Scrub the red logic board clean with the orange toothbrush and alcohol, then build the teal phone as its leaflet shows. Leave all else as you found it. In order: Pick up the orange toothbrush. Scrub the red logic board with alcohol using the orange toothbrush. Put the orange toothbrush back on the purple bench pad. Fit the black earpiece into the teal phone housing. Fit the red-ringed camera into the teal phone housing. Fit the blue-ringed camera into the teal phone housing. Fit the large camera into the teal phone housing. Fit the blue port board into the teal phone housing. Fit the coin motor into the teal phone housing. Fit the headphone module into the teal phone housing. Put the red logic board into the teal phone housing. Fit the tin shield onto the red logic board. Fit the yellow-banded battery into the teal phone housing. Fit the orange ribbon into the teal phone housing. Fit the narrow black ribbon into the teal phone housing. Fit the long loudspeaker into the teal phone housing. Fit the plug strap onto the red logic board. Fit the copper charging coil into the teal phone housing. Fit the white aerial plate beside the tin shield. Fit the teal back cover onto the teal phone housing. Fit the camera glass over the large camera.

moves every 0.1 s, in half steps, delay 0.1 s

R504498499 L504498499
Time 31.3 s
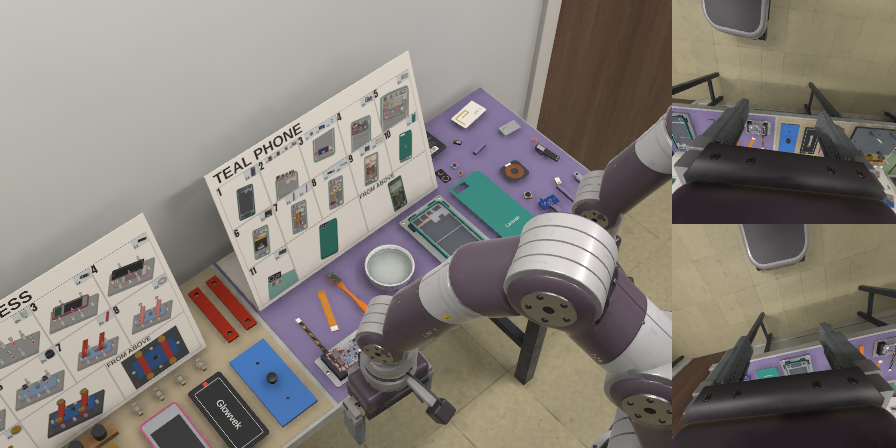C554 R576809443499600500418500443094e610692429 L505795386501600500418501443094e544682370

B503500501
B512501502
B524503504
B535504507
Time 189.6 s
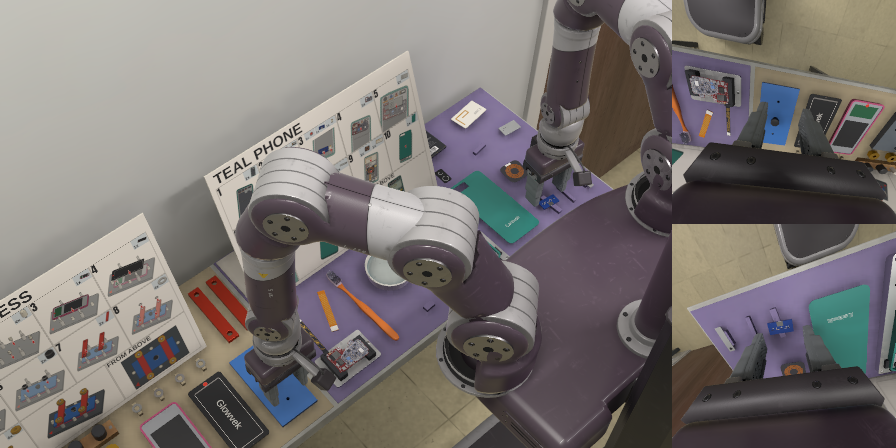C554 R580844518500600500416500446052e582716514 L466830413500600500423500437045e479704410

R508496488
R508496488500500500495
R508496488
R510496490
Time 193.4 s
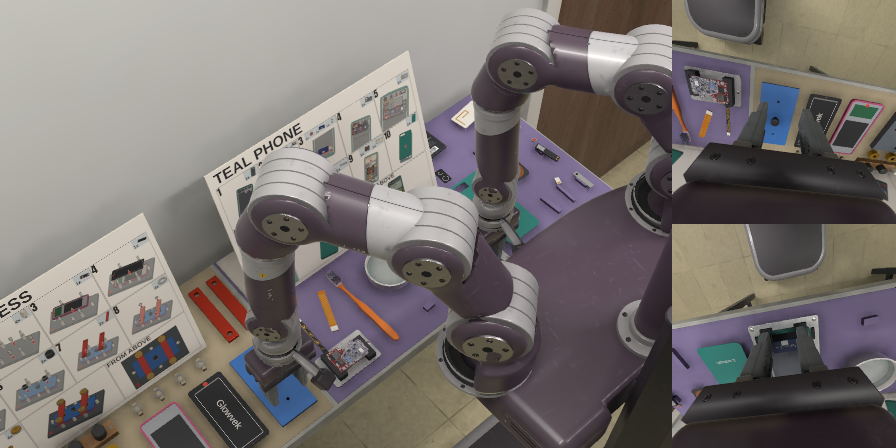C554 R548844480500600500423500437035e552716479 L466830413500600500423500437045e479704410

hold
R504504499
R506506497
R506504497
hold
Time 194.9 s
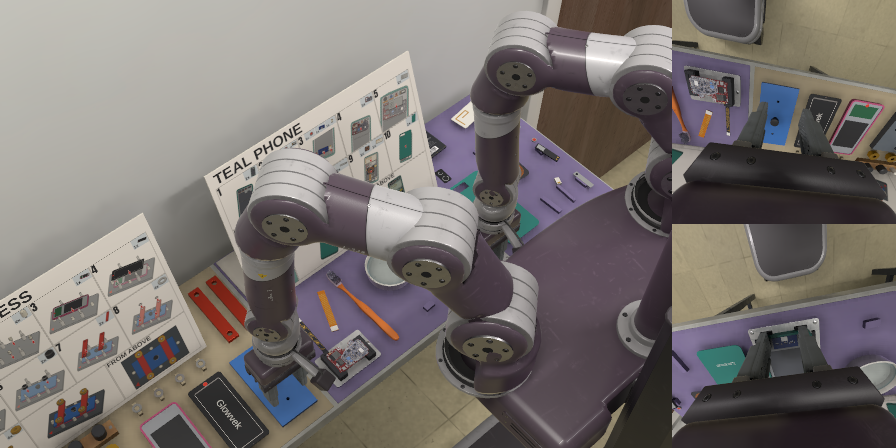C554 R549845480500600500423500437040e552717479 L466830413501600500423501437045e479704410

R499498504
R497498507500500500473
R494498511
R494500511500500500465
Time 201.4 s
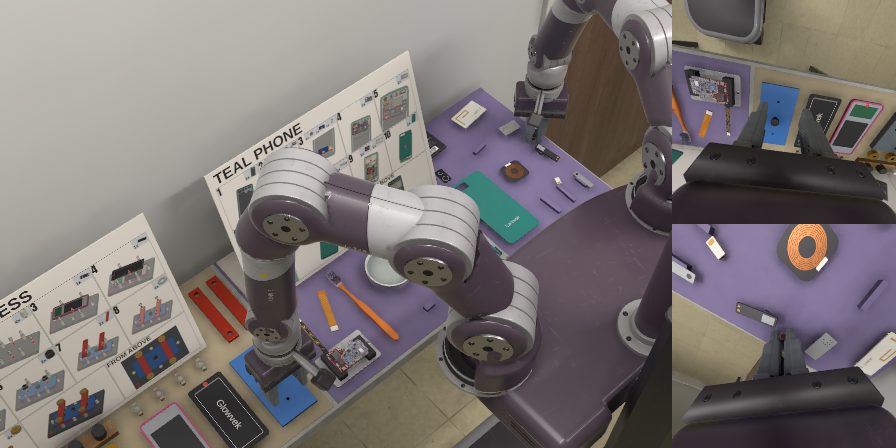C554 R581850557500600500400500509009e589729528 L466830413500600500423500437045e479704410

R499466492500498500500
R486464466500490500500
R470474434500482500500
R460486416500476500500
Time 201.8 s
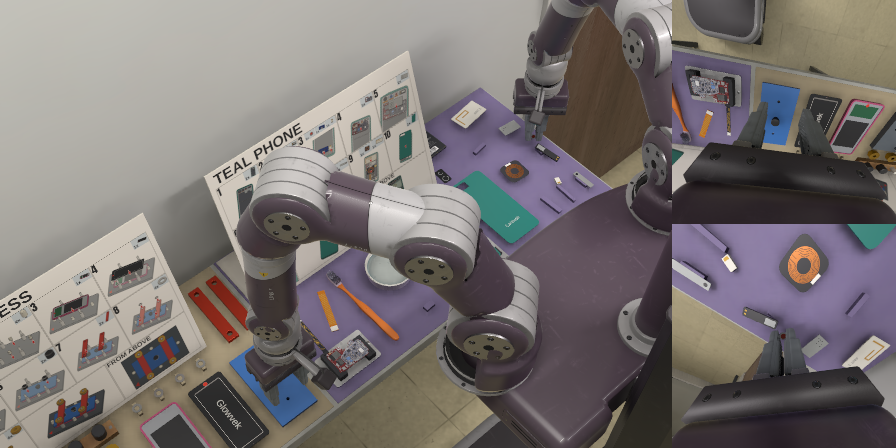C554 R578844553500600500400500504009e588723526 L467830413500600500423500437045e479704410

R457494410498474500500
R455496411498474500500
R455498411500474500500
R457498410500474500500
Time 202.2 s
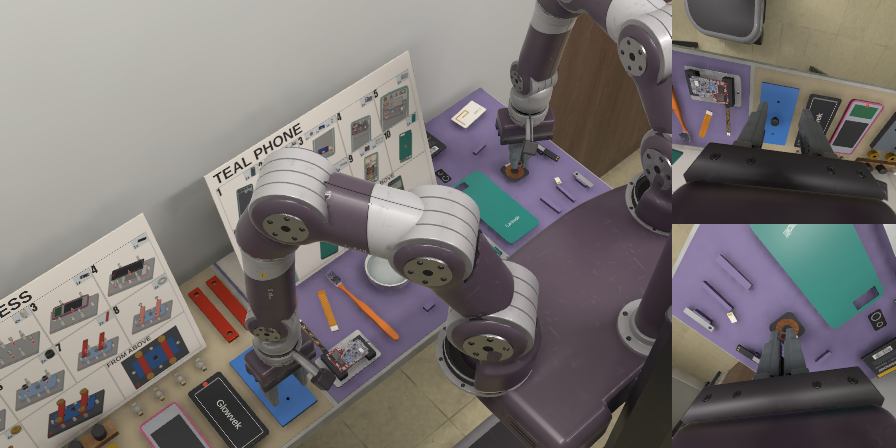C554 R569842534500600501401500485009e579718518 L466830413500600500423500437045e479704410

R457496410498474500500
R457496410498474500500
R457498410498474500500
R457498410498474500500e467500423 Le493500503
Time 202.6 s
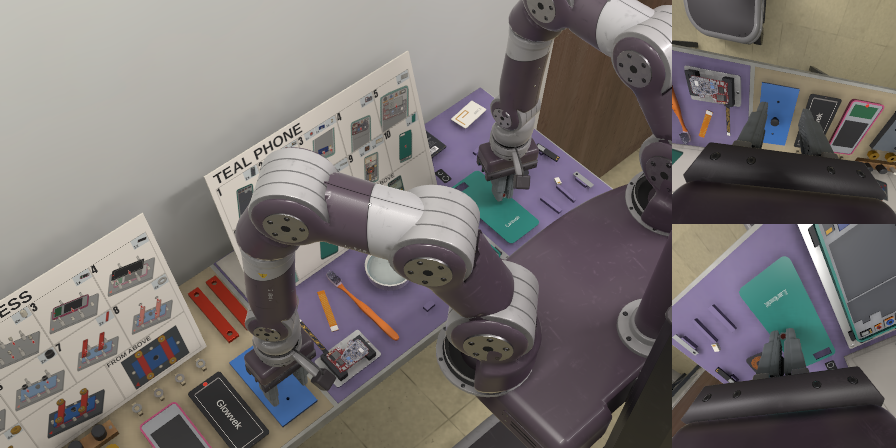C554 R559842514500600500406500467009e568716507 L466830413500600500423500437045e479704410

R457498410500474500500e474502417
R457498410500474500500e476502417 Le498500500
R457496412500474500500e472500426
R457498412498476502500e467498431
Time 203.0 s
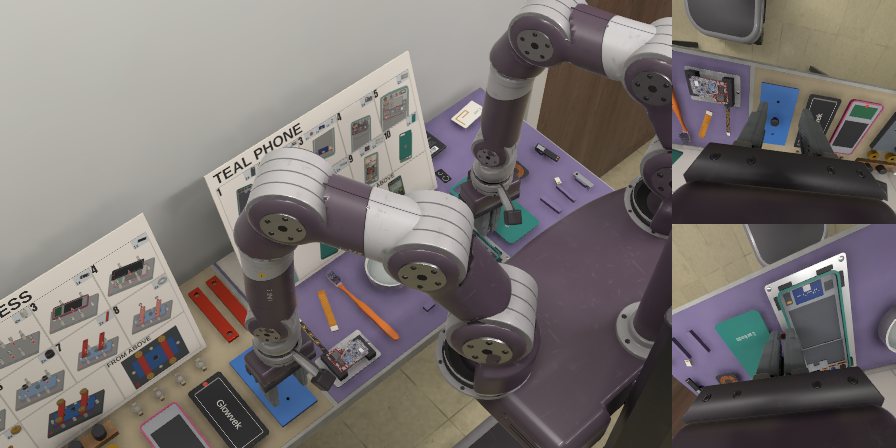C554 R549842495501600501414501449009e561716490 L466830413500600500423500437045e479704410

R458500418498476502500e468500437
R471508440498482500500e477510453 Le498500500
R483514464498490500500
R495512485
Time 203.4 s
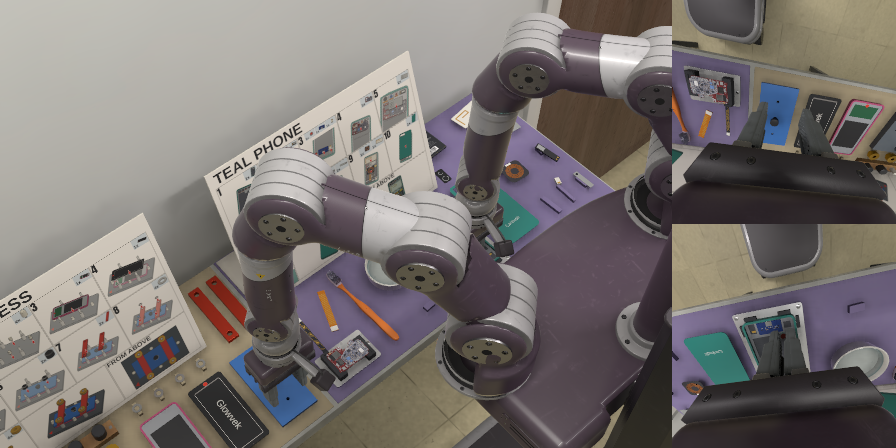C554 R541843480501600500422501437009e555716476 L466830413501600500423501437045e478704410

R499504496
hold
hold
hold
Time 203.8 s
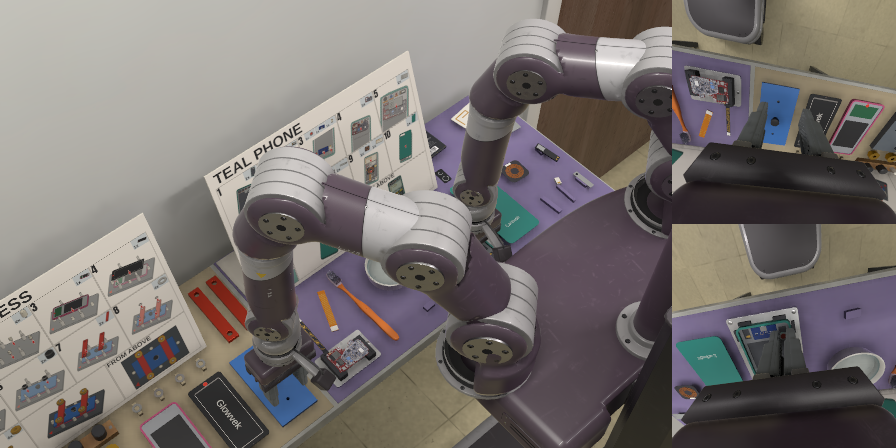C554 R541844479500600500423500436009e554718475 L466830413500600500423500437045e478704410

R504502497
R506506497500500502500
hold
hold
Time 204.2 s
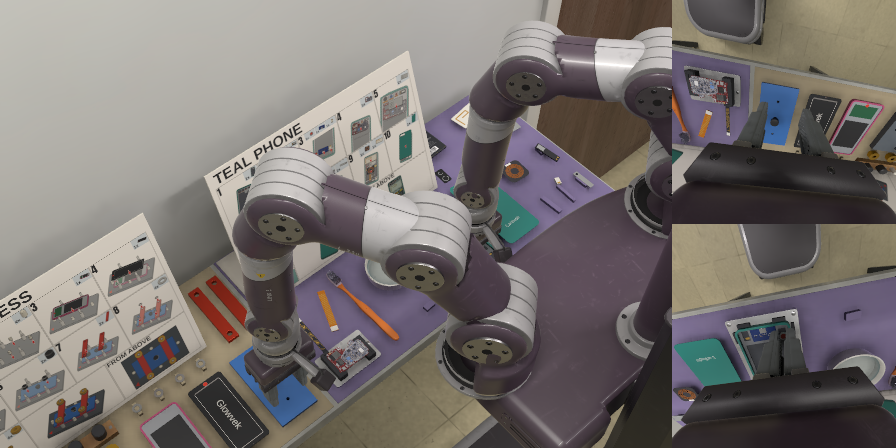C554 R541845479499600500423500436009e554718475 L466830413501600500423501437045e478704410

R504500499
hold
hold
R502498500
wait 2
R502498500500500500505
hold
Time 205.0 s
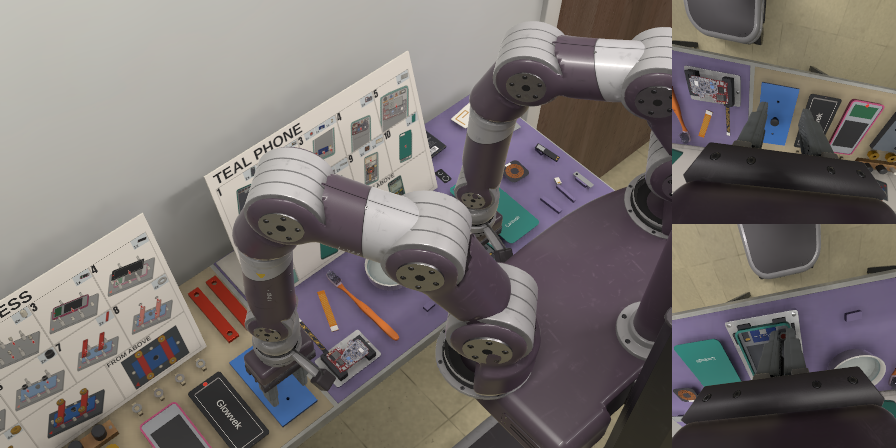C554 R541845479499600500423500436010e554719475 L466830413501600500423501437045e478704410

hold
R504498499
R504496499
hold
R504498501500500500486
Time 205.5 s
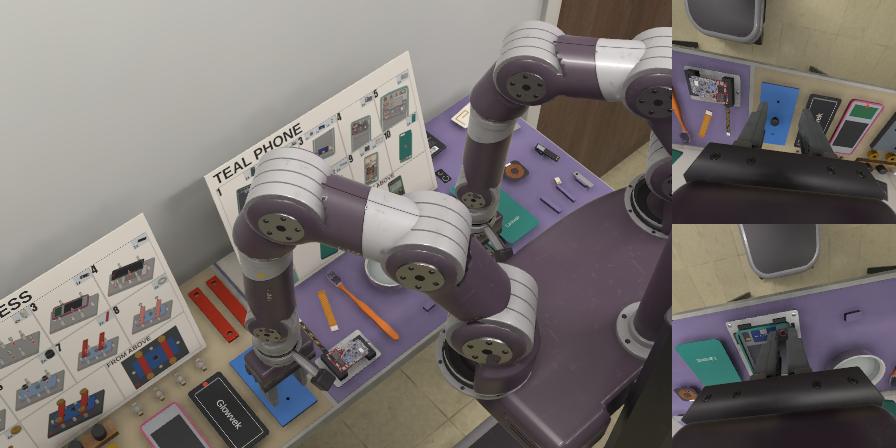C554 R541844479499600500423500436014e554718475 L466830413501600500423501437045e478704410

R507500503e510504500 Le498500500
R509504502e512506500 Le496500501
R506506501e506506499
R502506500e504508499 Le498500500
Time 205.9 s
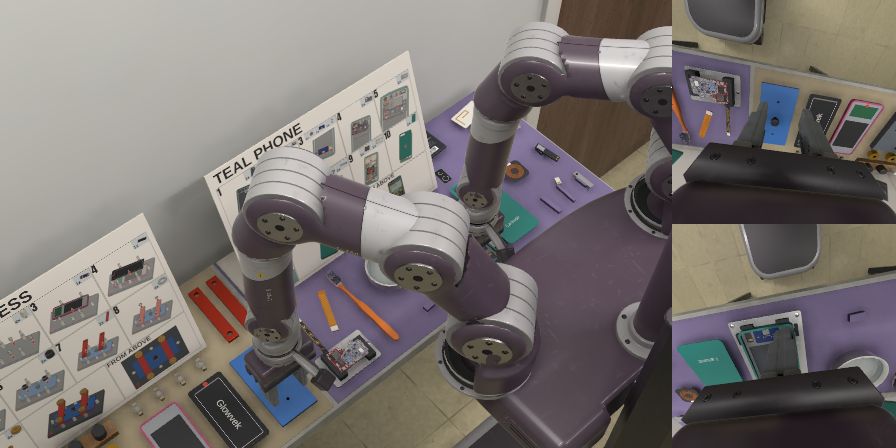C554 R542845479500600500423500436000e556719475 L466830413501600500423500437045e478704410

R502504500e502504498
Re500502500
hold
hold
hold
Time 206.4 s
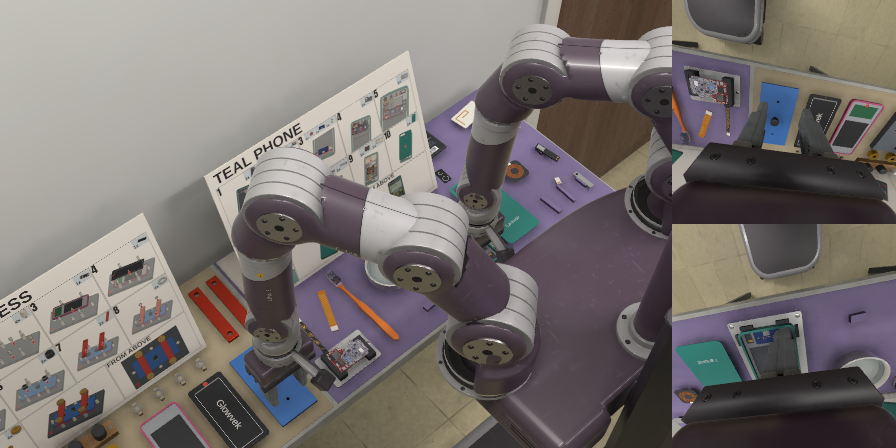C554 R542846479500600500423500436000e556720475 L466830413501600500423501437045e478704411

R502506500
R502510500
R502514500
R502516500
